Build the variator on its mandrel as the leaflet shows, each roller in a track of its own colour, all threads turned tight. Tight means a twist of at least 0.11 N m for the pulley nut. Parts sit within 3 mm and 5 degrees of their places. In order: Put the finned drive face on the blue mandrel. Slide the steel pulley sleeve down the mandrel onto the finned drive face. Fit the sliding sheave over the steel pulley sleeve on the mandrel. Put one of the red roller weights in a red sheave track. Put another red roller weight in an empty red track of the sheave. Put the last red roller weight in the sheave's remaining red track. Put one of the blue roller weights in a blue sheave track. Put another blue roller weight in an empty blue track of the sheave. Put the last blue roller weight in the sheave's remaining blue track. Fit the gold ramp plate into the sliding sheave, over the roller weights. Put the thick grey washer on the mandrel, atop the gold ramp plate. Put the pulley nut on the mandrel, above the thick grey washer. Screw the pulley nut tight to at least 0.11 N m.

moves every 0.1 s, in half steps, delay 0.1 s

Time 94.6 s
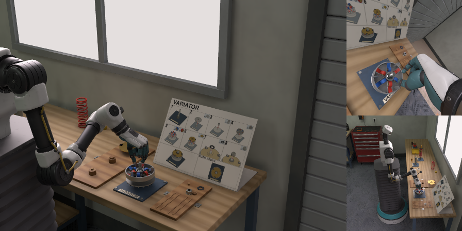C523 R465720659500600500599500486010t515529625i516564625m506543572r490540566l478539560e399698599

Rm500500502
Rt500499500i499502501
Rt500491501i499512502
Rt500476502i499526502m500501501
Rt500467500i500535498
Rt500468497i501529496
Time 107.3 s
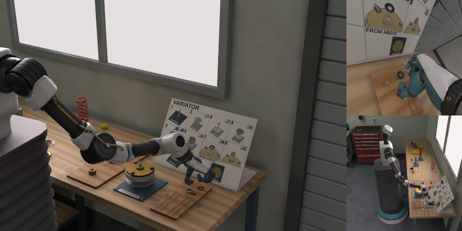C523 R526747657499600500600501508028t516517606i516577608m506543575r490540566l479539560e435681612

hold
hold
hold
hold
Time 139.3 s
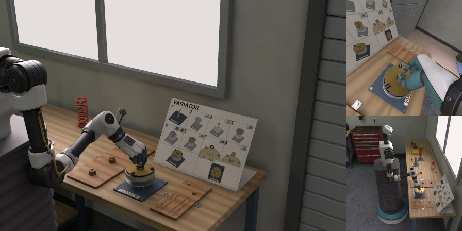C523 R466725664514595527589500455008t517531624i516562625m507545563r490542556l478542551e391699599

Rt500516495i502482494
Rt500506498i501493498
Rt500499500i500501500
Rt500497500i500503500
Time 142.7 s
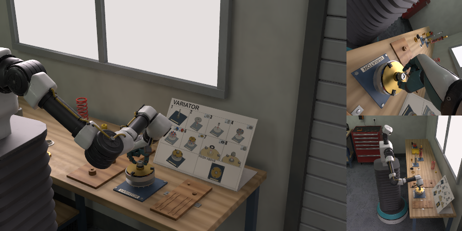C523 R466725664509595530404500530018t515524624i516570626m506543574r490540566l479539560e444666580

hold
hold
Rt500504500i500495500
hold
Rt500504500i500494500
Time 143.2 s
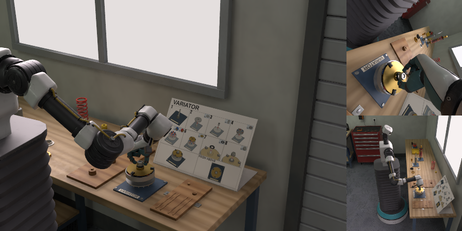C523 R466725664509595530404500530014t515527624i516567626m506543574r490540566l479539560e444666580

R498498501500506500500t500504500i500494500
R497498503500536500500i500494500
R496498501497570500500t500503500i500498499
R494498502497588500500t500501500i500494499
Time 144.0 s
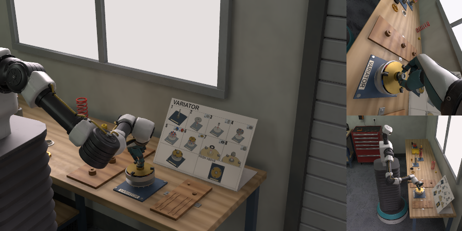C523 R465725665523596513453500588008t515531624i516563626m506544572r490540563l479539557e441660565

R501496507496586514500m500500497r500500497
R502496506497592518500m500500497l500500498
R504498505500602524500m500500497r500500497l500500498
R504498502505610530500t504521492m500500497l500500498
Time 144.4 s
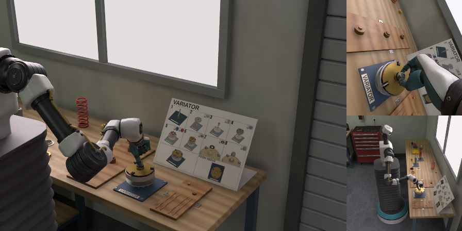C523 R466725665514599499514499599008t514530624i519562626m506544568r490540560l479540555e429673567

R506498498512614532500
R506498495519618528500m500500497r500501498l500501498
R503498495524618524500
R499498493527620519500
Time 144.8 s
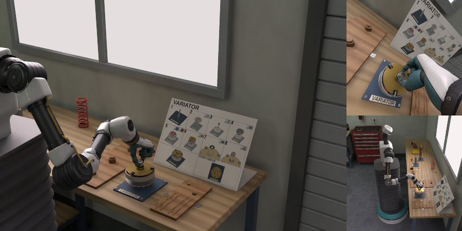C523 R466725665495600508580499560007t515531624i519562627m506544565r490541558l478541552e416685572

R496498493529620512500t504521493m500501498r500501499l500501499
R495498494525622505500
R493498495520622498500
R492498499513606497500t504521493r499501499l500500499
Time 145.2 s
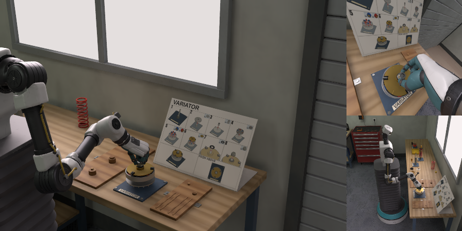C523 R466725664505596527598500482008t516531624i519562627m506545563r490542557l478542551e396697589

R493496501506564498500
hold
hold
hold
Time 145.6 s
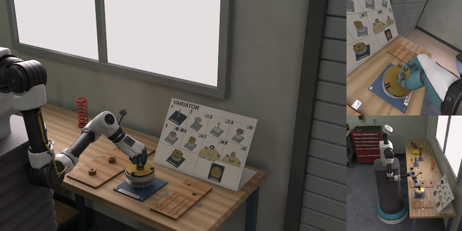C523 R466725664514595527589500455008t516531624i519562627m506545563r490542556l478542551e391699598

Rt504518494i500479491r500501500
Rt501508498i499491497
Rt500499500i501501500r500499500
R499496498500492500500t499497500i502503500r500499500
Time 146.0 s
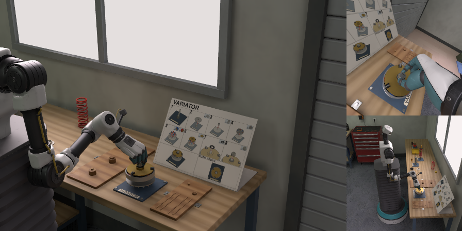C523 R466725664514595527590500455009t517530624i517563626m506545563r490543556l478542551e391699599

R502496499496456501500t499496500i501504500
R506496500490416501500t498492500i499509499m500499504r500500503l501499503
R505496503483390502500t499495500i498507499m500499506r500499503l500499503
R505496506479386500500t499498500i498503499m500500506r500499507l501498506
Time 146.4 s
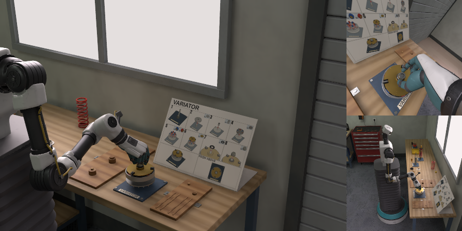C523 R466725664501597524600499500019t516523624i518571626m506544566r490541558l478541553e401695584

R502494509476386494500i498499500m500500506l500499504
R498494510474386488500t499501500m500500506l500500502
R494496511474388480500i499499500r500499503l500500502
R492496509478388474500r500500502
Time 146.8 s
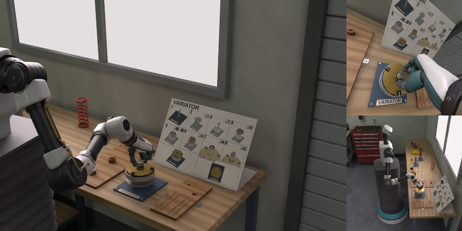C523 R466725664497600504572500569018t515524624i516570626m506544573r490540564l478540557e418683572

R492498507482388470500r500500502
R493498504486388469500l501500501
R493498501493392471500r500500501l501500501
R493498498499396474500
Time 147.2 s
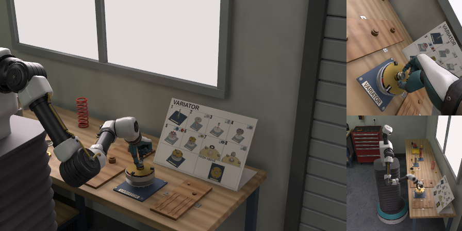C523 R465725665517599499506500600018t515524624i516570626m506544574r490540566l479540558e430673567

R496498498504404480500
R497498497507412486500l500500501
R500498497506418489500
R503498497505420493500
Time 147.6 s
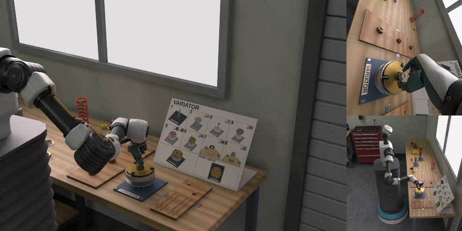C523 R465725664524596515447500585018t515524624i516570626m506544574r490540566l479539559e442659566

R503496497503420497500
R503496500502418499500
R503496500502414499500
R503496500501408502500
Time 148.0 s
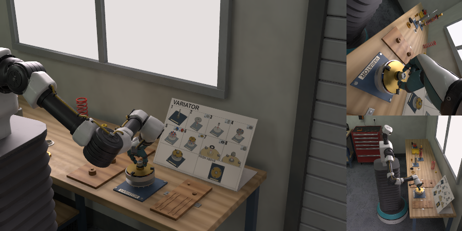C523 R466725664515595528411501545018t515524624i515570626m506544574r490540566l479540560e444663575

R500496500500422503500
R498496501498456501500
hold
R499498498499498498500
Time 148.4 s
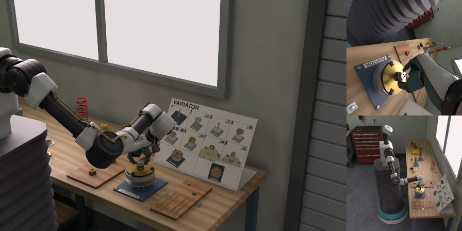C523 R466725665503595531401500511018t515524624i515570626m506544574r490540566l479540560e443670587

hold
hold
Rt500505500i500495500
hold
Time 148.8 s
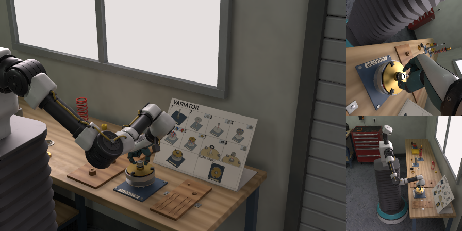C523 R466725664503595531401500511017t515525624i516569626m506544574r490540566l479540560e443670587

Ri500495500
R498496501500506500500t500504500i500495500
R496496501500536500500t500504500i500495500
R496498501499568498500t500499500i500498500
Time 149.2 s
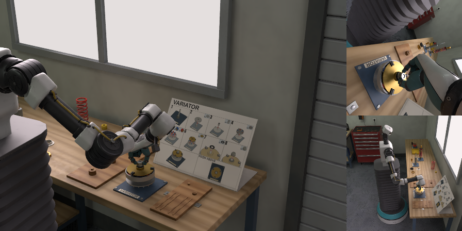C523 R466725665506595530402500519010t515529625i516564626m506544574r490540566l479540560e443669584

R493498501500586500500t500507498i501491497m500500499r500500499l500500499
R494498502500586500500t501515495i502484494m500500497r500500497l500500497
R495498504500584500500t502520493i503479492l501500497
R495496507498580504500m500500497r500500497
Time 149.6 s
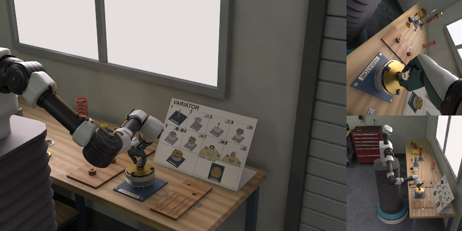C523 R466725664521595521428500569007t514531624i515563625m506544572r490540564l478540557e444659569

R498496507498580507500t503519494i504478492m500500497r500500497l501501498
R498496507497580508500m500500497l501500498
R500494506496584511500m500500497r500500497l500500498
R501496507496592517500i503479492m500500497r500500497l500500498
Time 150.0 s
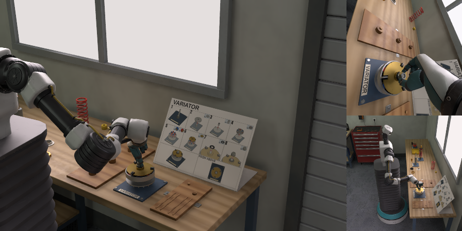C523 R465725665522597506474500597007t515531624i516563625m506544568r490540561l479540555e437665565

R502496506500600524500
R505496503504606529500m500500497r500501497l500501498
R506496500509610529500
R506496498515612529500
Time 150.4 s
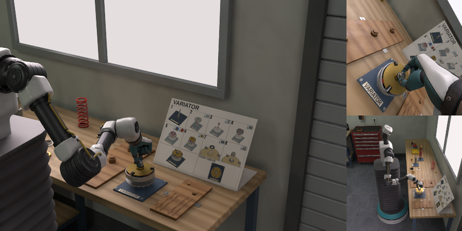C523 R466725665505600499542499591007t515531624i517563625m506544565r490541558l478541552e424678569

R505496496520612525500m500501498r500501499l500501498
R503498495526614520500
R499498493527614513500
R496498493526614509500r499501499
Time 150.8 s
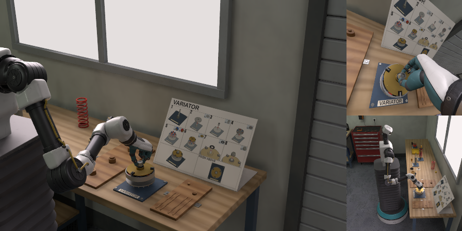C523 R466725665494598517593499536008t515531624i517563625m506545563r490542557l478542551e410689576

R495498494521614503500
R493498495517614498500
R493496498510596496500
R494496500505554496500
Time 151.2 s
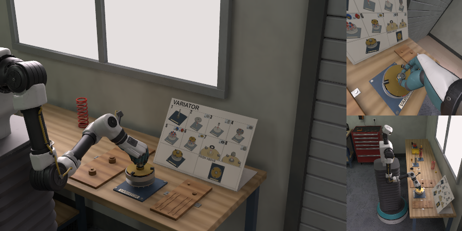C523 R466725664511595528593500463008t516531624i517562625m506545563r490542556l478542551e393698596

hold
hold
hold
R499496498500498500500t501511497i500488497
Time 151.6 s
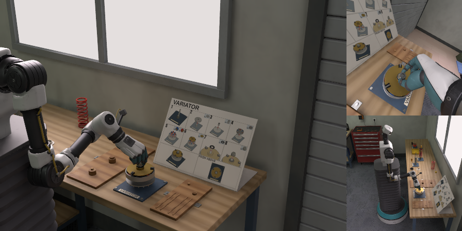C523 R466725664514595527589500455008t516531624i517562625m506545563r490542556l478542551e391699599

Rt500501500i500499500
Rt499498500i500502500
R499496498500490500500t500496500i501504500
R503496500496452501500t499494500i500506500m500499502r500499502l500499501
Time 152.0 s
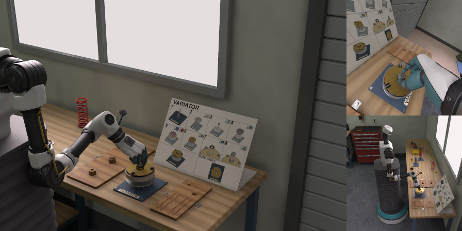C523 R466725664513595527590500457012t515529624i517565626m506545563r490542556l478542551e391699598

R506496500489410502500t500495500m500499506r500499504l500499504
R507496502482384500500i499503500l501498506
R505494506476376497500m500500506r500499507l500499504
R501494510472376492500m500500506l500500502
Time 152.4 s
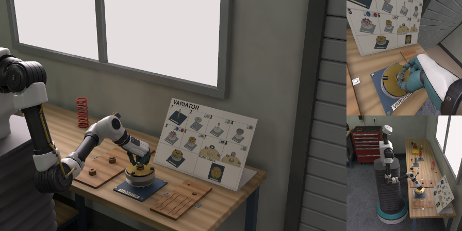C523 R466725664496598519597499523018t515524624i516570626m506544569r490541561l478540556e407691578

R495494512471378485500m500500502r500499505l500500502
R492496512475378477500m500500502
R492496509478378472500m500500502
R491496505485382468500m500500502l501500502
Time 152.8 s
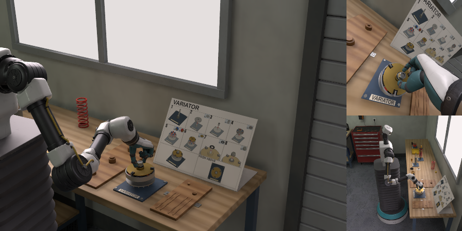C523 R466725665503600498550500587018t515524624i516570626m506544573r490540566l478540558e423680570

R491496502491386468500m500500502
R494496500498396473500
R496498498503404479500l500499501
R496498498505410482500
